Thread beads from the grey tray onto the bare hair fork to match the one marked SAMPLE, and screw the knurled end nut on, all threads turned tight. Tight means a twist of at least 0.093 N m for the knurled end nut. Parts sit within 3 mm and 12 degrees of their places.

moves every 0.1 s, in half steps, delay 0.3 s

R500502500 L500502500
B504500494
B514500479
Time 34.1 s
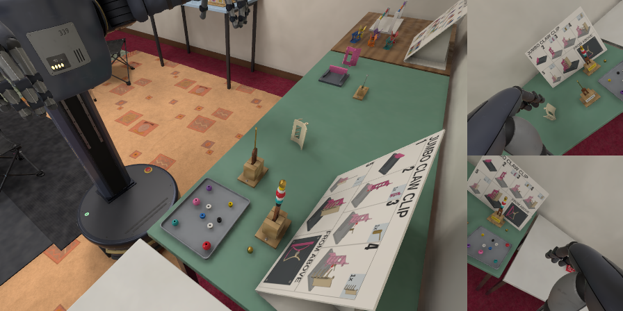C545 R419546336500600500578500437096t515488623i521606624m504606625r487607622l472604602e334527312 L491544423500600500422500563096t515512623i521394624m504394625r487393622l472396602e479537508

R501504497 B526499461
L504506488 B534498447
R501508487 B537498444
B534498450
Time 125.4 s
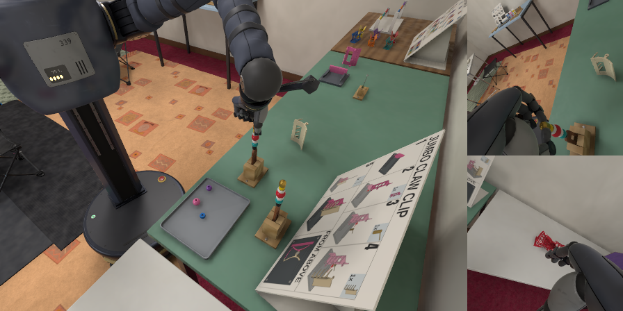C545 R386546292500600500563500422096t515488623i521606624m504606625r487607622l472604602e300537310 L514597374500600500504500400002t518466606i518442608m507456569r490460561l479461555e491522418

L503502503500600500500e529500566
L504502502500608500500t500497498i501504498l500499499e534510581
L504504502500608500500t500496498i501505497m500499499r499499499l500499499e536522592
L503502500500608500500t500495498i501506497m500499498e536538600
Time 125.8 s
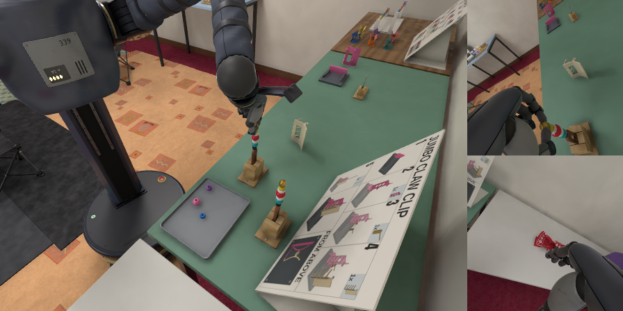C545 R386546292500600500563500422096t515488623i521606624m504606625r487607622l472604602e300537310 L514597374500600500451500413002t518466606i519442608m507456565r490459558l479460553e494519427

L503502500500608500500l500499499
L503502500500608500500t500494498i501507497r500499499e522544613
L503502500500608500500
L503502500499608501500t500493497i501508496r500499499
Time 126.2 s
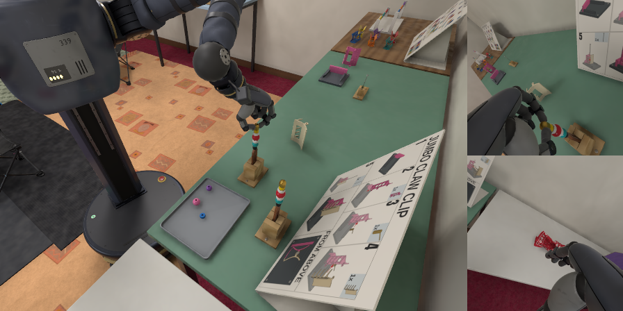C545 R386546292500600500563500422096t515488623i521606624m504606625r487607622l472604602e300537310 L515597374500600501403500475003t518466606i519442608m507455564r490458557l478459552e501526447

L503502500499606501500e495532595
L501504499497598500500
L503504497497590500500
L503502497499584501500
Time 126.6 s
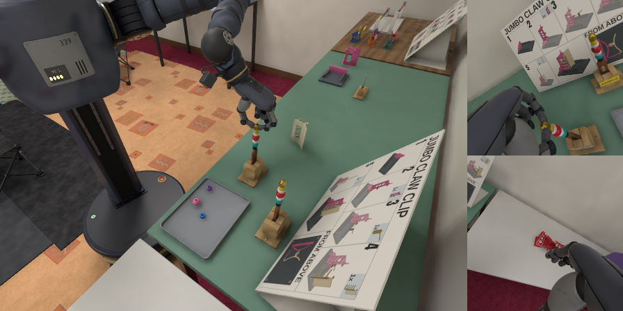C545 R387546293500600500563500422096t515488623i521606624m504606625r487607622l472604602e300537310 L515596374500600501414499552002t518466606i519442608m507455563r490457556l478458551e502535468

L503502497500580503500
L501502499500578503500
L501504499499578501500
L500502497499578501500
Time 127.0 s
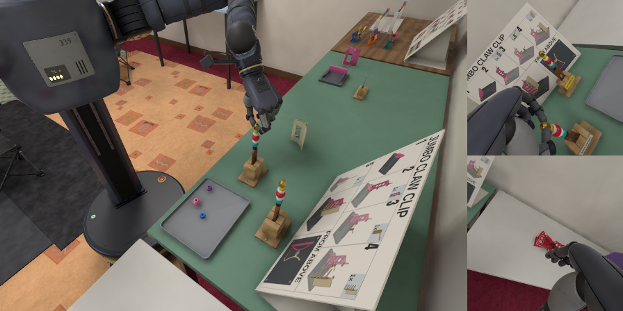C545 R386546293500600500563500422096t515488623i521606624m504606625r487607622l472604602e300537310 L515596374501600501464500593002t518466606i519442608m507455563r490457556l478458551e501540476

L500502497500582500500
L500504497500592500500e514506438
L497504497501602501500
L496502498501608501500
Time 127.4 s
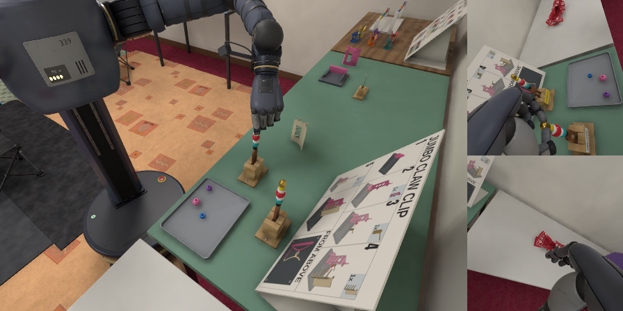C545 R386546293500600500563500422096t515488623i521606624m504606625r487607622l472604602e300537310 L515596374500600500520500598002t518466606i519442608m507455563r490457556l478458551e503543471

L496502498500610500500e506502391
L497502500501610499500
L497502500501608499500
L497502500501598499500e485494402
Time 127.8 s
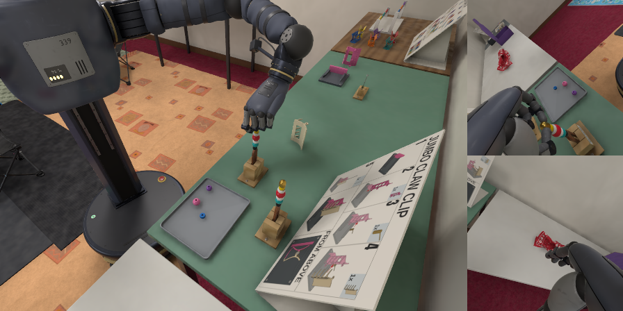C545 R387546292500600500563500422096t515488623i521606624m504606625r487607622l472604602e300537310 L515597373500600500582500558002t518466606i519442608m507455563r490457556l478458551e505545453

L499502501501582499500
L500502503503562497500
L500502503503546497500
L501502501503526497500
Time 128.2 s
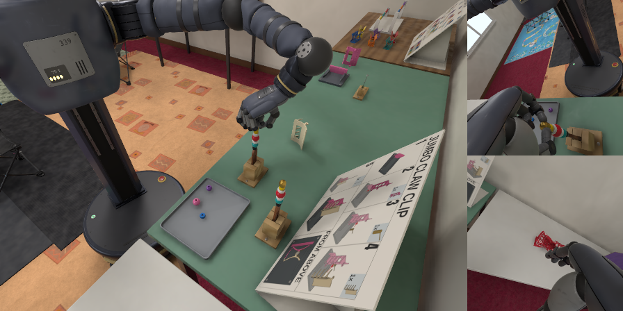C545 R386546292500600500563500422096t515488623i521606624m504606625r487607622l472604602e300537310 L514597373500600499599500487002t518466606i519442608m507455563r490457556l478458551e503545434

hold
hold
L501502501500500500500t500495498i501506497
Lt500498499i500503499
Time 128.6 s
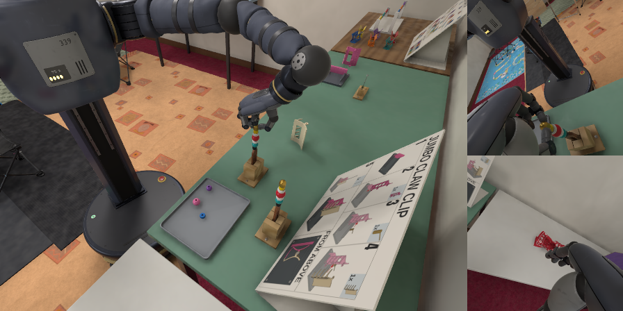C545 R386546292500600500563500422096t515488623i521606624m504606625r487607622l472604602e300537310 L514597373500600500592500460002t518466606i519442608m507455563r490457556l478458551e501545429

Lt500501500i500499500
Lt500502500i500498500
Lt500504500i500497499
Lt500504500i500496500
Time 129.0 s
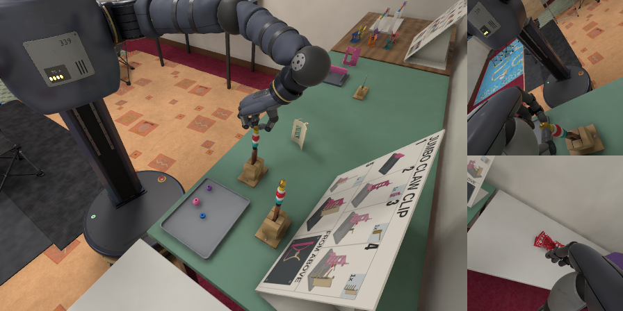C545 R386546292500600500563500422096t515488623i521606624m504606625r487607622l472604602e300537310 L514596373500600500592500460003t518466606i518442609m507455563r490457556l478458551e502545429

Li500496500m500500501r500500501
Lt499500500m500501505r500502504l500501504
L499502501500498500500i499499500m500502507r500501504l500501503
L500502500500486500500m500502508r500502507l501502506
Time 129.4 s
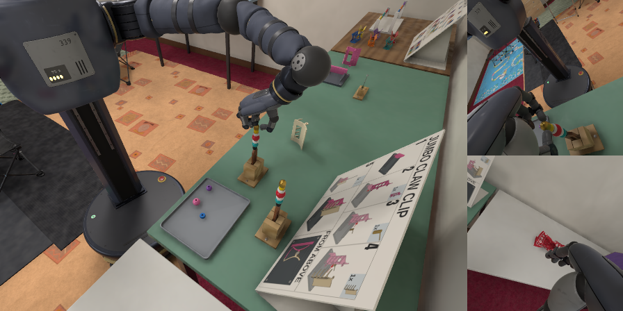C545 R386546292500600500563500422096t515488623i521606624m504606625r487607622l472604602e300537310 L514597373500600500592500460010t518471606i518437608m507455563r490457556l478458551e502545429

L500502500500470500500m500500506l501501504
L500502500500450500500r500501505l500500503e510494534
L500502500500434500500m499499502r500500502l500500502
L503502500500416500500r500500502
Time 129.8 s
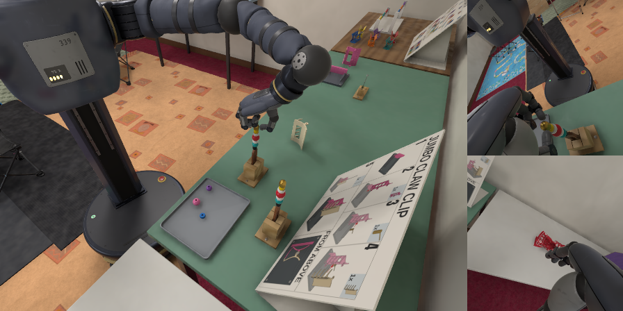C545 R386546292500600500563500422096t515488623i521606624m504606625r487607622l472604602e300537310 L514597373500600500596500470008t517470606i518436608m507457572r490460563l479461557e502545431

L503502500497400500500m500500501e513494600
L504500502497392500500m500500501
L503500503497390500500e500486612
L501500501497390500500
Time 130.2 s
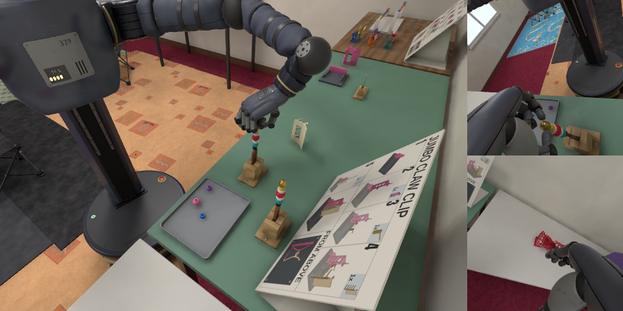C545 R387546292500600500563500422096t515488623i521606624m504606625r487607622l472604602e300537310 L515597373501600501596499529009t517470606i518436608m506456573r490460566l478461559e505545446

L501500501497392500500
L501500501497402500500e486484573
L501502501497412500500
L500502500499418499500
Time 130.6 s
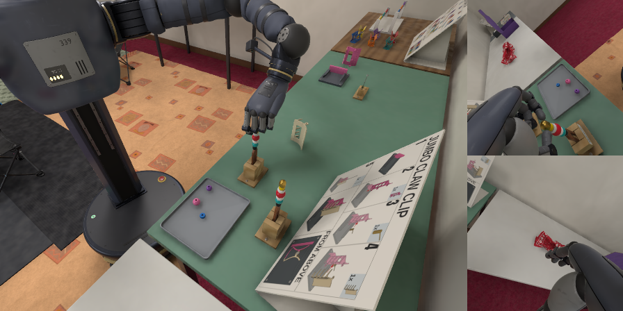C545 R386546293500600500563500422096t515488623i521606624m504606625r487607622l472604602e300537310 L515597373501600501546499589009t517470606i518436608m506456574r490460566l478461559e504543467

L499502501500422500500e491480522
L499500501499424501500
L499502501500422500500e501508501
L500504503500418500500e508526488
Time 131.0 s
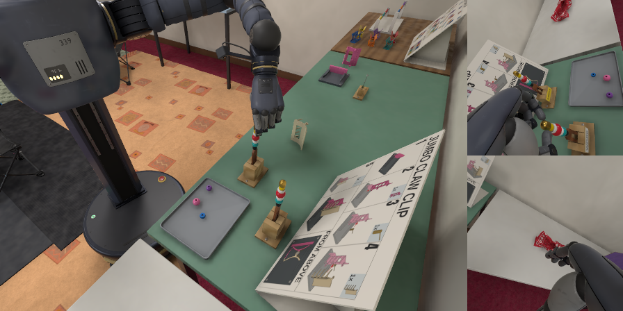C545 R386546293500600500563500422096t515488623i521606624m504606625r487607622l472604602e300537310 L515597374500600501486499599009t517470606i518436608m506456574r490460566l478461559e501539476

L501504501499412499500
L500502500499404499500
L500500500501396499500
L497500500501392499500
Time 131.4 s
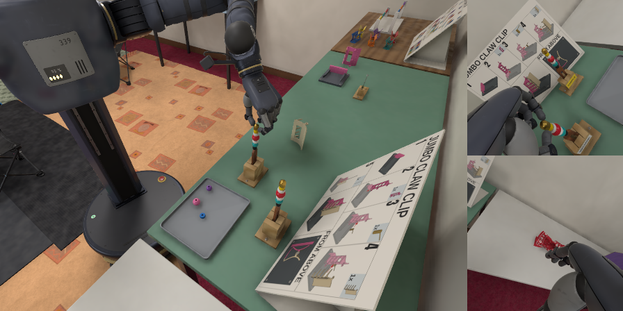C545 R387546293500600500563500422096t515488623i521606624m504606625r487607622l472604602e299537310 L515597374500600500433500574009t517470606i518436608m506456574r490460566l478461559e502542473

L497502500501390499500e503470397
L497504500501390501500e494468394
L499502501501390501500
L496502501503390500500e483476402
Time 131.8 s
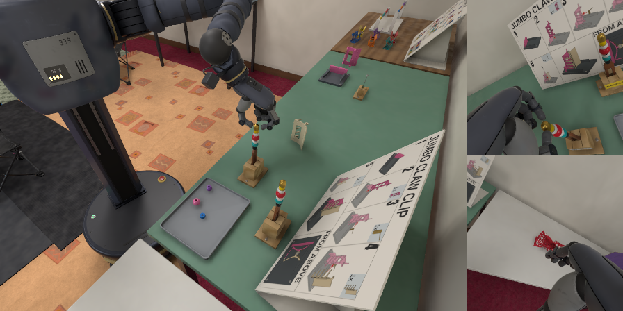C545 R386546292500600500563500422096t515488623i521606624m504606625r487607622l472604602e299537310 L515597375500600499400500506009t517470606i518436608m506456574r490460566l478461559e504538456

L494502500503390500500e473458406
L496500498501390501500e469460414
L497500497501390501500e472476428
L497500497501402501500e478492444
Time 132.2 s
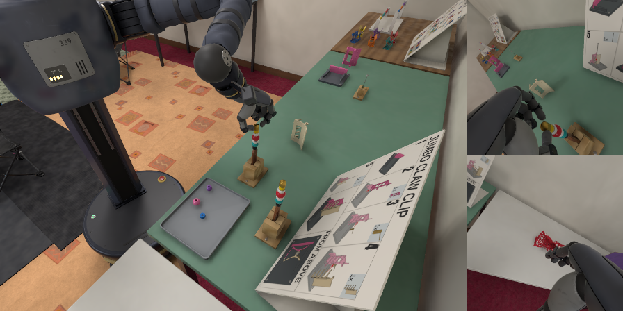C545 R387546292500600500563500422096t515488623i521606624m504606625r487607622l472604602e300537310 L515597375501600499426500432009t517470606i518436608m506456574r490460566l478461559e501532435

L499502499500418500500e482492460
L499504501500438500500e476472465
L499502499500454500500e463450460
L499500499500474500500e469458472
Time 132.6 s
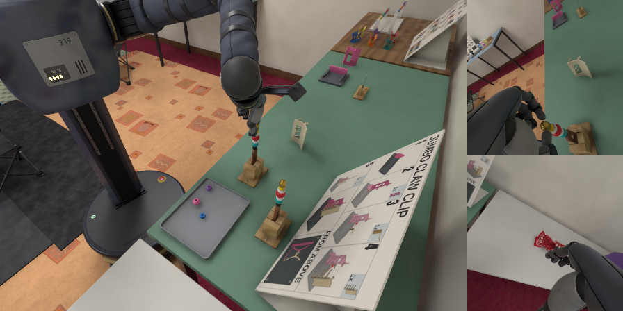C545 R386546292500600500563500422096t515488623i521606624m504606625r487607622l472604602e299537310 L514597374500600500489500401009t517470606i518436608m506456574r490460566l478461559e496530423

L500498500
L501502501
L501504501499500501500
Lt500498500i500503499
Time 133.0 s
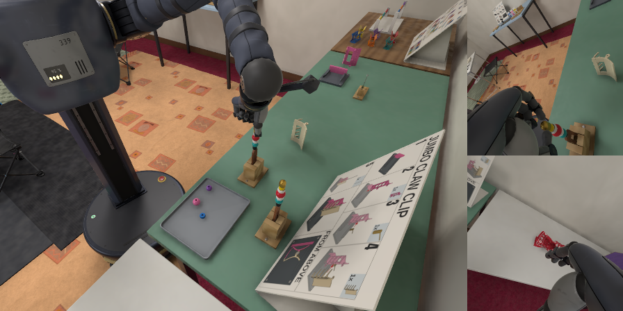C545 R386546292500600500563500422096t515488623i521606624m504606625r487607622l472604602e300537310 L514596374501600500512500401009t517470606i518436608m506456574r490460566l478461559e491523417

Lt500495500i501506499
hold
Li501505500
Lt500502500i500501500
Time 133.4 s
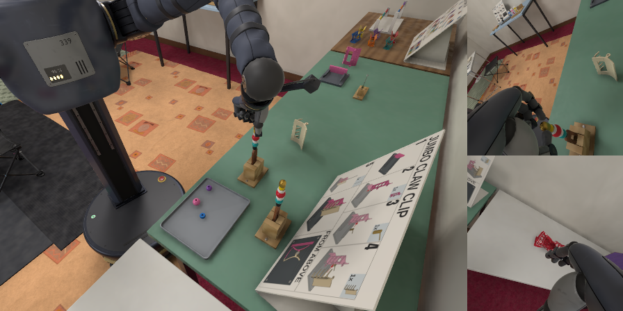C545 R386546292500600500563500422096t515488623i521606624m504606625r487607622l472604602e300537310 L514597374500600500512500401006t517468606i518438608m506456574r490460566l478461559e491523418

Lt500499498i500503498m500500499r500500499
Lt501496497i501505497m500500497r500500497l501500497
L500502500t501494497i501505497
Lt501494498i501506498m500500497r500500497
L500502500500512500500t500494498i501507497m500500497r500500497l501500498
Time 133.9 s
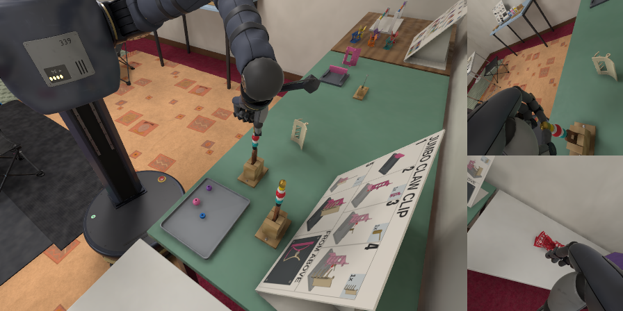C545 R386546292500600500563500422096t515488623i521606624m504606625r487607622l472604602e300537310 L514597374500600500512500401003t517467606i518441607m506456573r490460565l479461558e491523418

L501502501500528500500m500500497l500500498
L501502501500548500500t500493497m500500497r500500497l500500498e494476508
L501502501500564500500m500500497r500500497l500500498
L501502501500584500500e511484541
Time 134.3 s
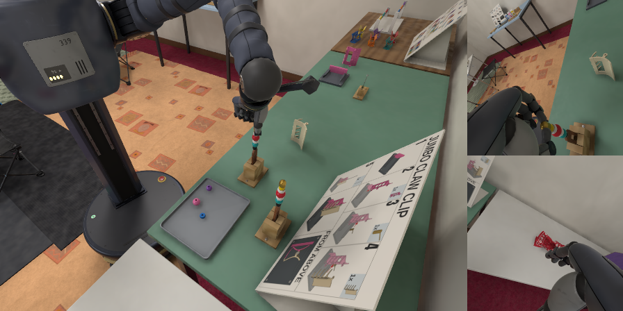C545 R386546292500600500563500422096t515488623i521606624m504606625r487607622l472604602e300537310 L514597374500600500502500400002t518466606i518442607m506456569r490460561l479460555e491522418

L503504503500600500500m500500497r500499497l500499498e527500565
L503504503500606500500e535512579
L504502502500608500500e538522588
L503504500500608500500m500499498r500499499l500499499e537536599
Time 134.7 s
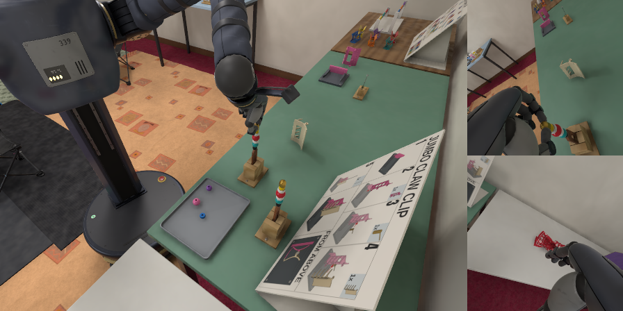C545 R386546292500600500563500422096t515488623i521606624m504606625r487607622l472604602e300537310 L514597374500600500446500416002t518466606i518442608m506456566r490460558l479460553e493519426

L503502500499608499500
L503502500499608499500e524544611
L503502500500608500500r499499499
L506504500500608500500
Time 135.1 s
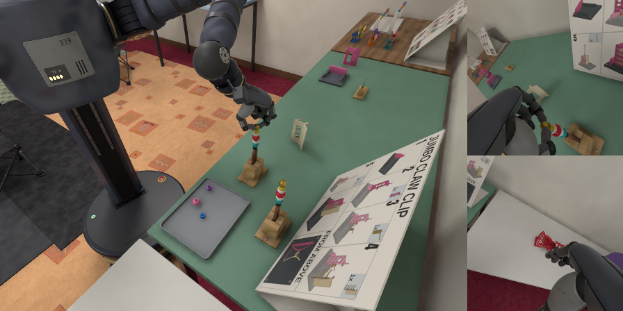C545 R386546292500600500563500422096t515488623i521606624m504606625r487607622l472604602e300537310 L515597374500600500402500481002t518466606i518442608m506455563r490459557l478459551e501526446

L504502499499608501500
L501502499499600501500e491526579
L501502499499590501500
L500502497499584501500
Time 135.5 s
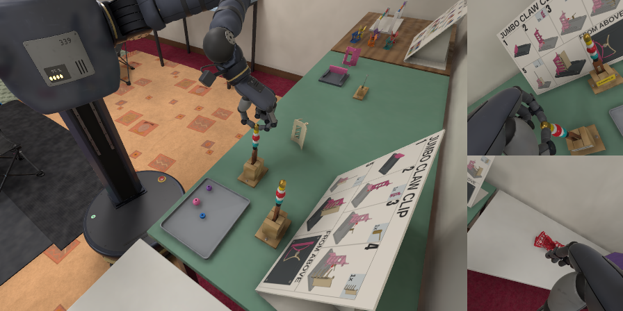C545 R386546293500600500563500422096t515488623i521606624m504606625r487607622l472604602e299537310 L515597374500600501418500557002t518466606i518442608m506455563r490458556l478459551e502535468

L503502497499580501500
L503502497499576501500
L501502499500574503500
L500504497500578503500
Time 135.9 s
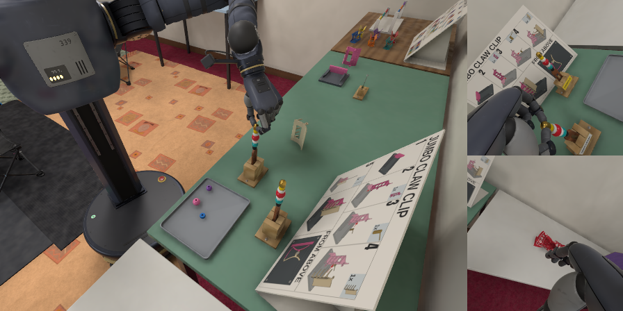C545 R386546292500600500563500422096t515488623i521606624m504606625r487607622l472604602e300537310 L515597374501600501468500595002t518466606i518442608m506455563r490458556l478459551e501539476

L500504497500580500500
L500502497500588500500
L499502499500600500500e513504428
L497502497500608500500
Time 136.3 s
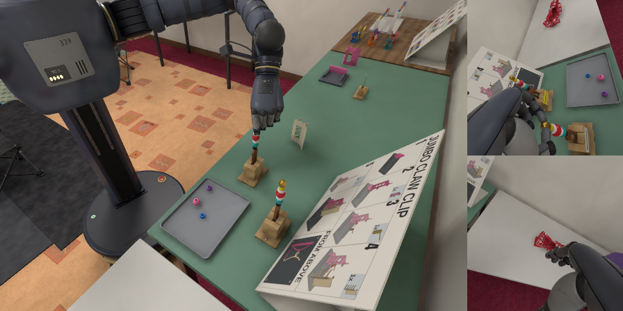C545 R386546293500600500563500422096t515488623i521606624m504606625r487607622l472604602e300537310 L515597373500600500523499597002t518466606i518442608m506455563r490458556l478459551e503543472

L497502497500610500500
L496502498501610501500e499504390
L497504500503610500500
L497502500501602499500e484492400
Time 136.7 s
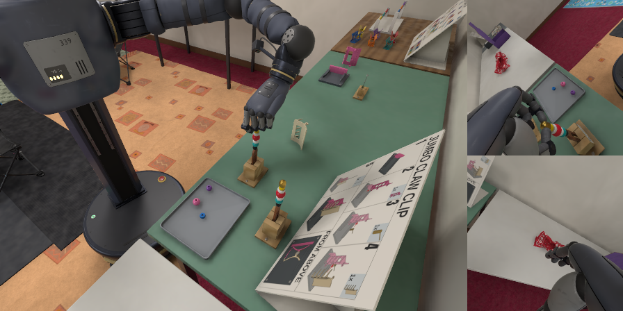C545 R387546293500600500563500422096t515488623i521606624m504606625r487607622l472604602e300537310 L515597373500600499584500554002t518466606i518442608m506455563r490458556l478459551e505545454

L499502501501588499500
L500502503503568497500
L500502503503550497500
L500502503503530497500
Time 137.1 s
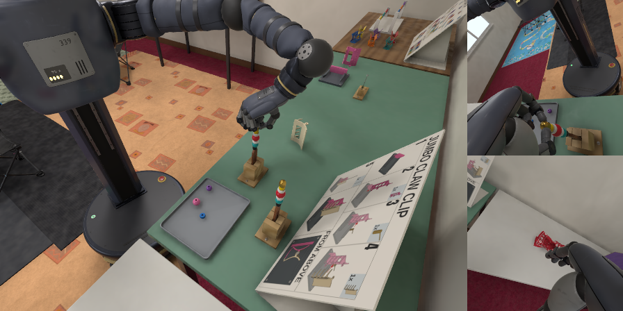C545 R386546292500600500563500422096t515488623i521606624m504606625r487607622l472604602e300537310 L514597373499600499599501484002t518466606i518442608m506455563r490458556l478459551e503545434

L501502501501514499500
hold
hold
L500502500t500494498r500499500
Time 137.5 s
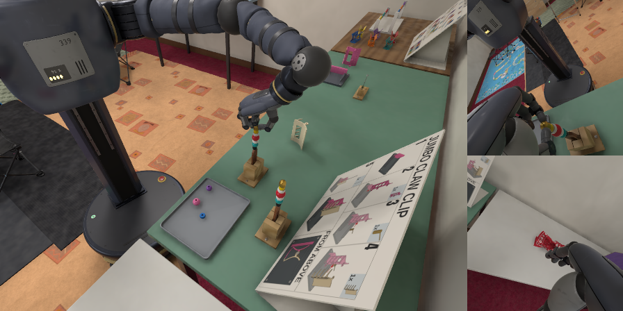C545 R386546292500600500563500422096t515488623i521606624m504606625r487607622l472604602e300537310 L514597373500600500592500460002t518466606i518442608m506455563r490458556l478459551e501545429

Lt500497499i501504498
Lt500501500i500499500r500501500
Lt500502500i500498500r500501500
Lt500503500i499497500
Lt500504501i499497500
Lt500503500
Lt500501500i500497500m500501505r500501504l500501501
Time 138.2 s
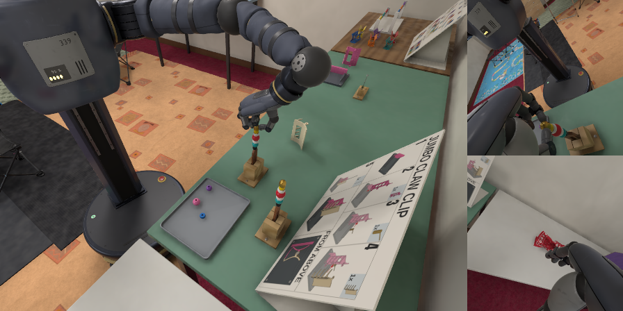C545 R386546292500600500563500422096t515488623i521606624m504606625r487607622l472604602e300537310 L514597373500600500592500460005t518468606i518440608m506455563r490459556l478459551e501545428

Lm500502507l501502505
L500502500500490500500m500501509r500501507l500501504
L500502500500474500500m500500506l500501503
L501502501500456500500m500499504r500500504l500500502e509496533
